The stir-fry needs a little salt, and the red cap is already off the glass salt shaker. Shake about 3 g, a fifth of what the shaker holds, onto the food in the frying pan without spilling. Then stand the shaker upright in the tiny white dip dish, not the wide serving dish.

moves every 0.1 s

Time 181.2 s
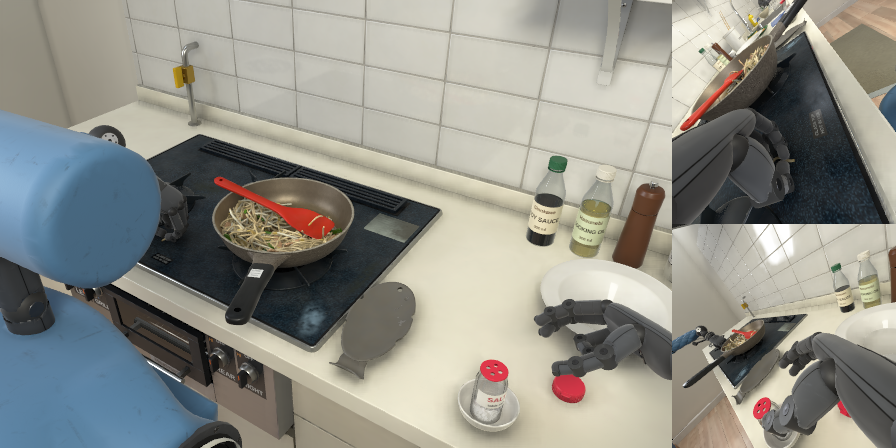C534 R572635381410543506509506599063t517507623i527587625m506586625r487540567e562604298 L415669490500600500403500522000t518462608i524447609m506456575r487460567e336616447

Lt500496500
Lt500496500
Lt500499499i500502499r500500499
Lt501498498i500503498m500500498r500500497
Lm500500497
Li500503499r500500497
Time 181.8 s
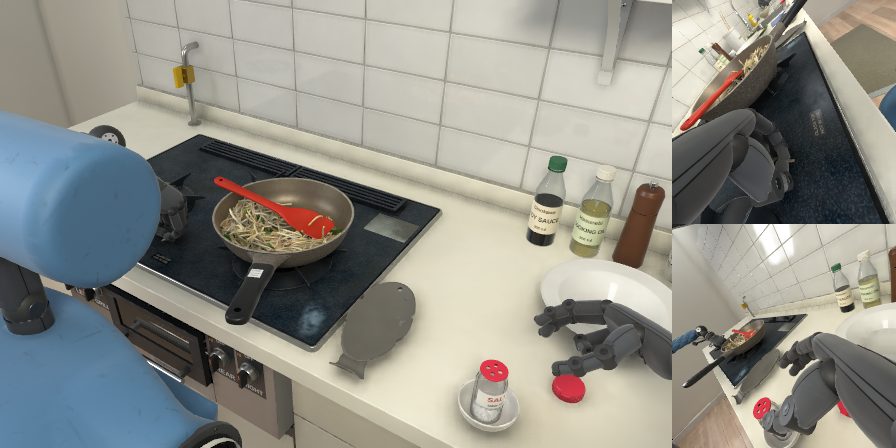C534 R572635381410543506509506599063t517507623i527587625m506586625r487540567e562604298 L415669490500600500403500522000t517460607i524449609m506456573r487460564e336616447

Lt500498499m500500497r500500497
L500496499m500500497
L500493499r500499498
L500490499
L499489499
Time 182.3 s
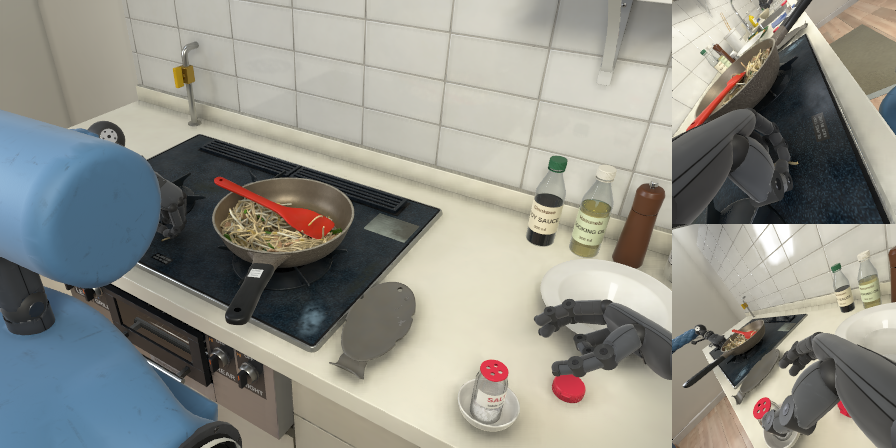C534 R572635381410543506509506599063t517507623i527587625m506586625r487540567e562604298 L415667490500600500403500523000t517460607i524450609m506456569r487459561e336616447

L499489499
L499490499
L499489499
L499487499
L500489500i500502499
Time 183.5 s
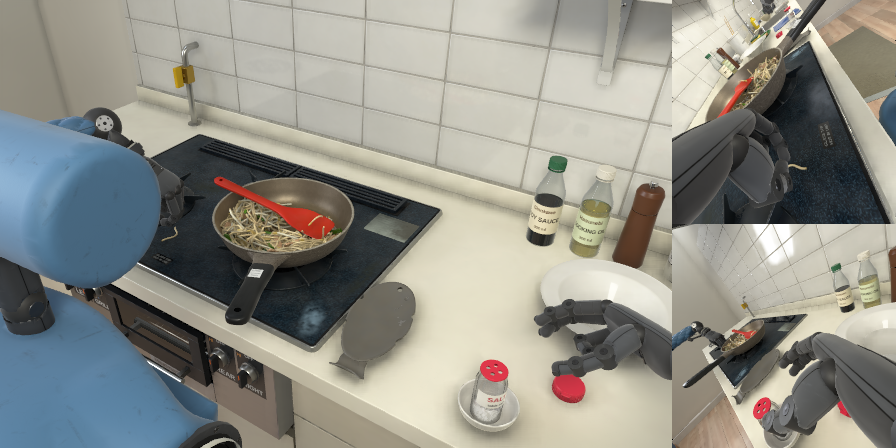C534 R572635381410543506509506599063t517507623i527587625m506586625r487540567e562604298 L415660490500600500403500522000t517461607i524450609m506456569r487459561e336614447

hold
hold
hold
Li500502499
Lt501497500
hold
hold
Lt501498499
hold
hold
Lt500499499
hold
Li500501499
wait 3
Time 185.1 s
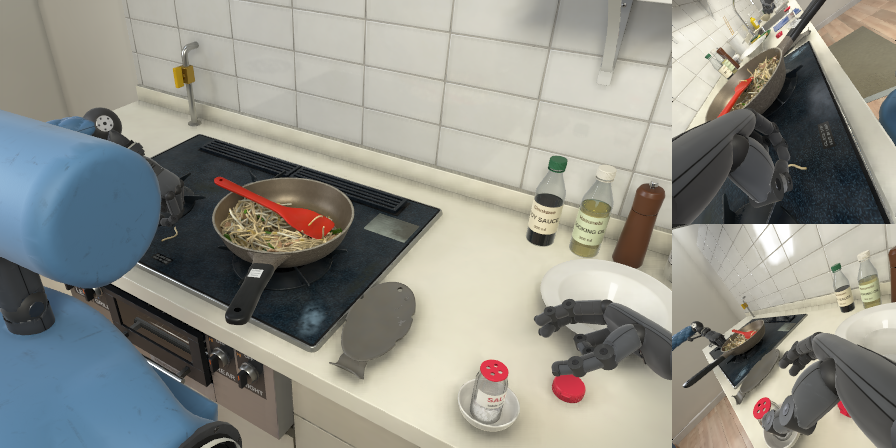C534 R572635381410543506509506599063t517507623i527587625m506586625r487540567e562604298 L415661490500600500403500522000t517461607i524449609m506456569r487459561e336614447

hold
Li500502499
hold
hold
hold
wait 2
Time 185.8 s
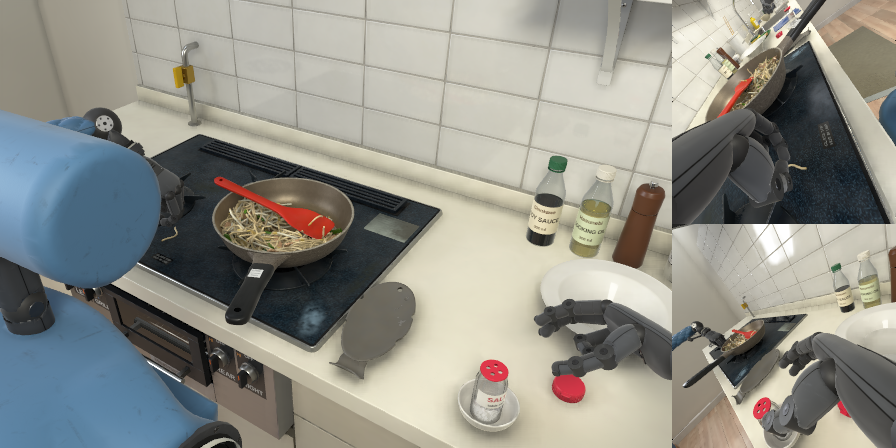C534 R572635381410543506509506599063t517507623i527587625m506586625r487540567e562604298 L415661490500600500403500522000t517461607i524450608m506456569r487459561e336614447

hold
L501501500i500501499
L503504500t500502500i500497500m500500501r500501502
L502507499t501506500i501491500m500500504r500501504
L500509499t501508500i501489500m500500505r500501505
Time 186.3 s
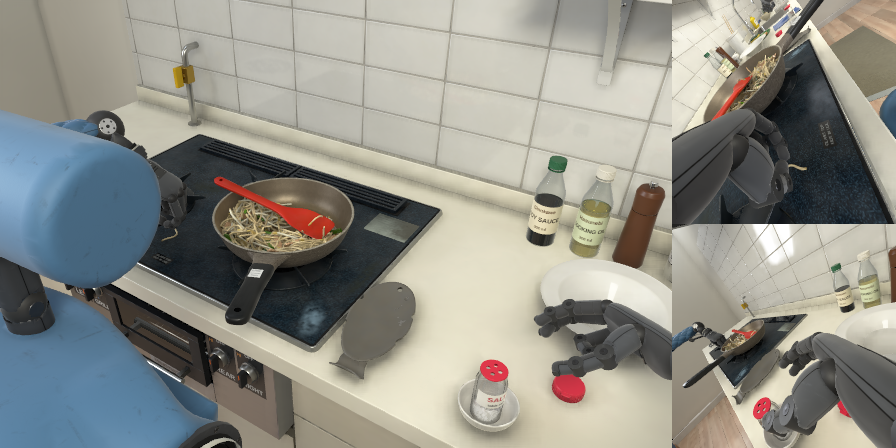C534 R572636381410543506509506599063t517507623i527587625m506586625r487540567e562604298 L416663490500600500403500523000t517463607i525446608m506456571r487460563e337615447

L499510499i501492501
L499511499m500500502
L500510499m500500501
L500508500
L499506499
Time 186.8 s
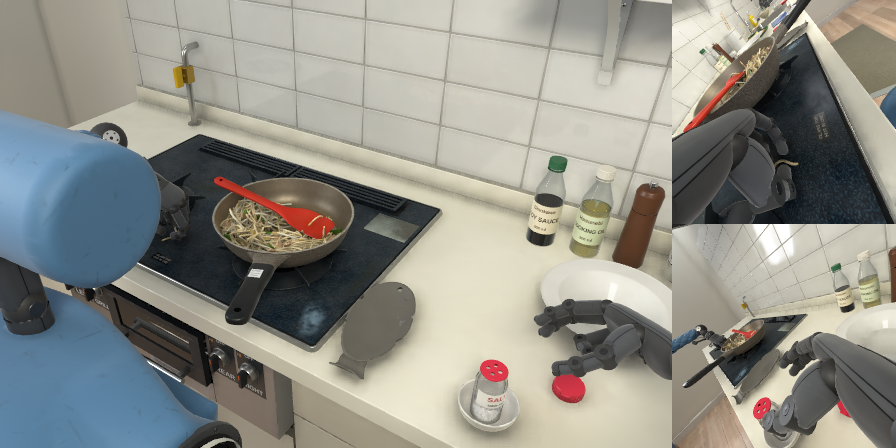C534 R572635381410543506509506599063t517507623i527587625m506586625r487540567e562604298 L416668490500600500403500523005t518469607i525439609m506456575r487460566e337617448

L499505499e502499501
L499503499
Li500499500
L499503500t500500501
hold
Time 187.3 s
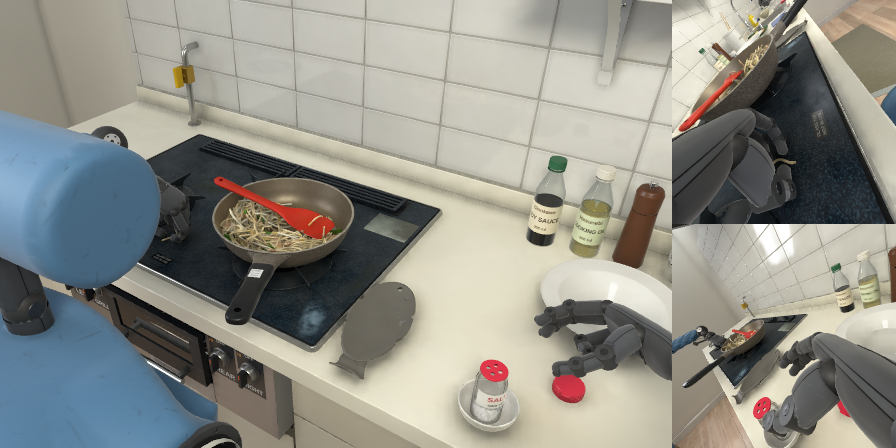C534 R572635381410543506509505599063t517507623i527587625m506586625r487540567e562604299 L416670490500600500403500523005t518469607i525439608m506456575r487460566e337616448

hold
L499502499i500499501
Lt499501502
Lt499499501i500501501
Lt500496501i500504501
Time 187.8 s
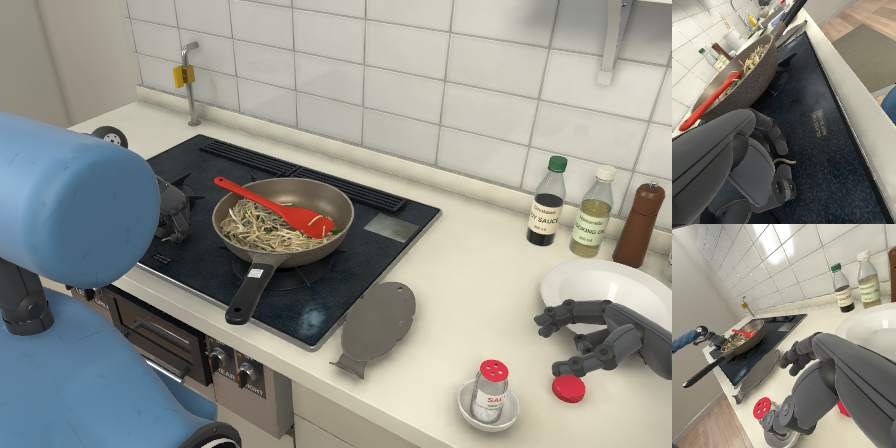C534 R572636381410543506509506599063t517507623i527587625m506586625r487540567e562604299 L416670490500600500403500523005t518468607i525439608m506456575r487460566e337616448

hold
Li500504501
Lt500498501i500504501
Li500504500
Lt500498500i500505500
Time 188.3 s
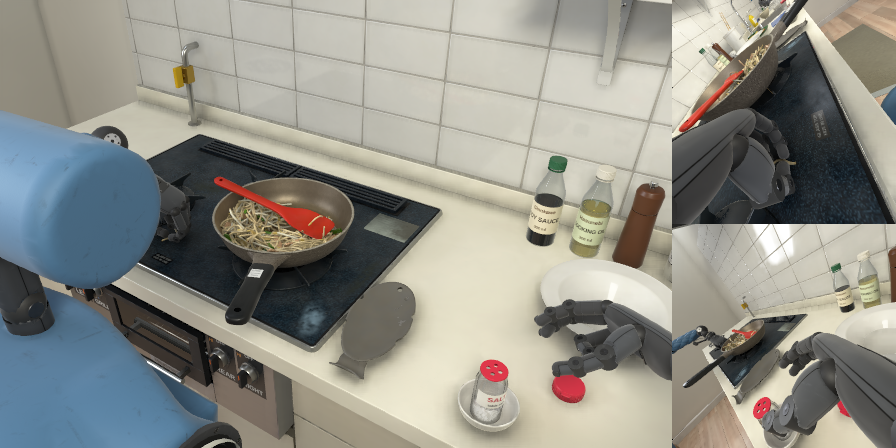C534 R572636381410543506509506599063t517507623i527587625m506586625r487540567e562604299 L416670490500600500403500523000t518464607i525446609m506456575r487460566e337616448

Lt500497500i500504500
hold
Lt500497501i500503500
Li500504500
Lt500497501
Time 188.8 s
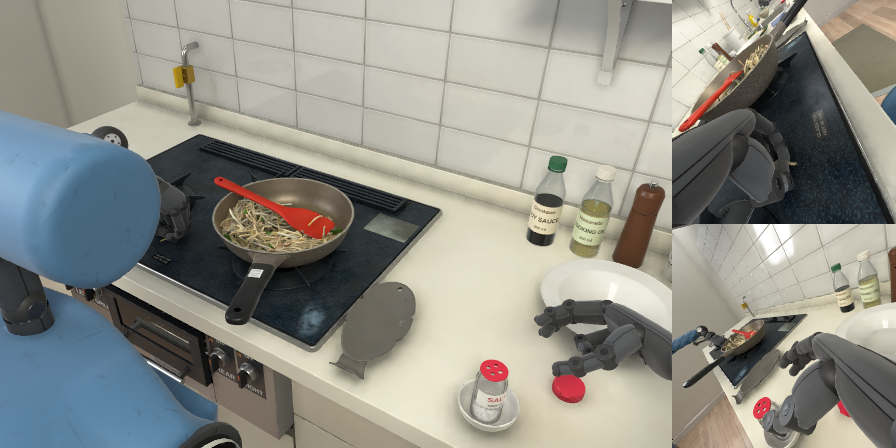C534 R572635381410543506509505599063t517507623i527587625m506586625r487540567e562604299 L416670490500600500403500523000t518460607i524450608m506456575r487460566e337616448

hold
Lt500497500
Lt500496500
hold
hold
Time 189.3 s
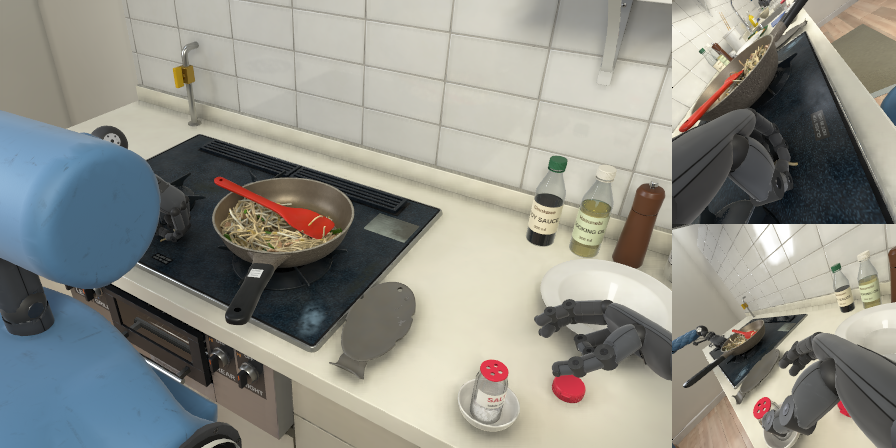C534 R572635381410543506509505599063t517507623i527587625m506586625r487540567e562604299 L416670490500600500403500523000t517460608i524451609m506456575r487460566e337616448

Lt500496500
hold
Li500501499
Lt500500499
Lt501498498i500504497m500500499r500500499
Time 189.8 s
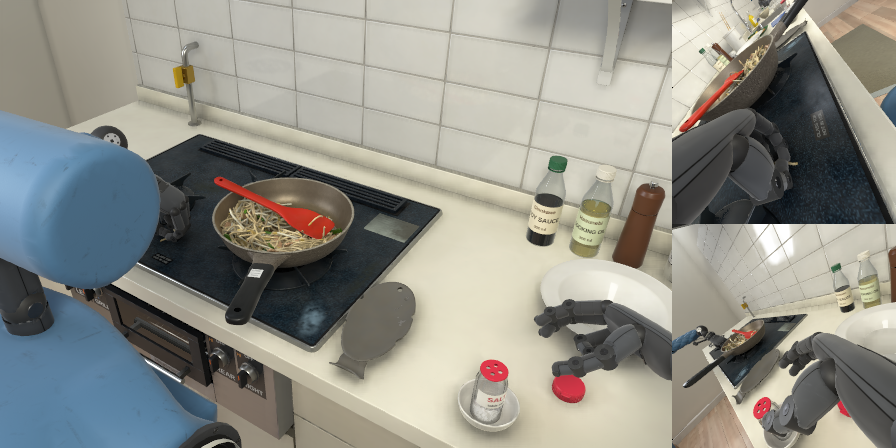C534 R572635381410543506509506599063t517507623i527587625m506586625r487540567e562604299 L416670490500600500403500523000t517459607i524450609m506456575r487460566e337616448

Lt501497498i500505497m500500497r500500497
hold
Lm500500497r500500497
Lm500500497r500500497
Lm500500497
